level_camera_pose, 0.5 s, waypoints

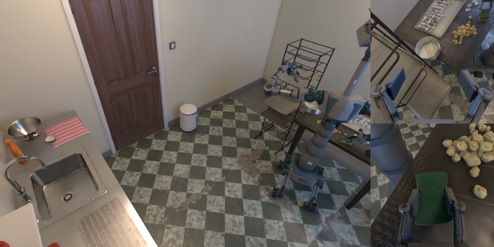R 1554 1497 1479, -69 58 42, 52 0 85, 46. L 1133 1095 1947, 75 66 -5, -31 29 -90, 96. Base. Camera 2256, 0 66 75, 100 0 0
R888874620431558542552500585046 L783774737575566495469529410096 B500500500

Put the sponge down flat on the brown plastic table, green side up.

R889874620431558542552500585043
